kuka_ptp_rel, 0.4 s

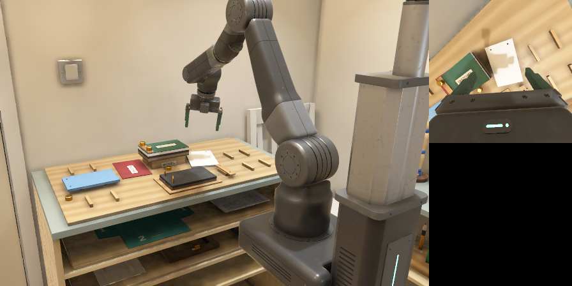R joints -3 42 73 -2 50 -145, 677 -43 158, 25 -2 -97, -50 -86 -12, 110. Torso joints 420. Base. Camera -579 654 550, 82 -49 -31, -51 -86 1

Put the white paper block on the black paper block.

PTP_REL {A1 0.44, A2 1.23, A3 -1.38, A4 0.00, A5 0.23, A6 -11.26}
